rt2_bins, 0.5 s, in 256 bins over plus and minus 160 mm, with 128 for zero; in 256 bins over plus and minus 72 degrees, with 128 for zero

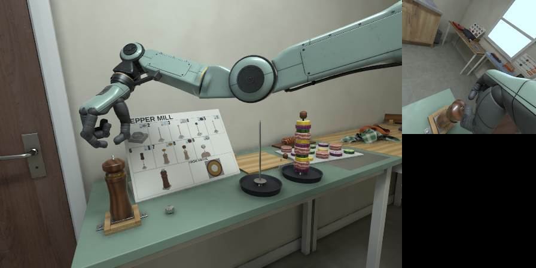R 814 136 214, 0 0 -100, 23 97 0, 7, tips 23 38 129, 24 75 131, 8 52 90, -13 48 80. Base. Camera 404 488 325, 40 -90 -19, -92 -39 -6

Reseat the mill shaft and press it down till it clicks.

0 128 128 114 127 128 129 240 128 128 128 128 128 128 128 128 128 128 128 128 128 128 128
